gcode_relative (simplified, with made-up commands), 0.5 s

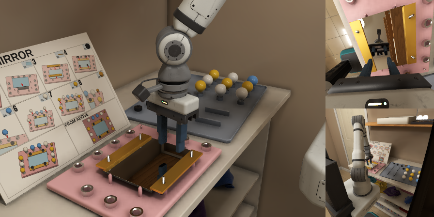R 434 273 82, 1 0 -100, 99 -13 1, 42. Base. Camera 59 841 475, 52 -74 -41, -82 -58 0

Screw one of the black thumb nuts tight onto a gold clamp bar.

G91 G1 X92.2 Y-72.9 Z-0.1 A0.3 B0.4 C-19.3 S38.1
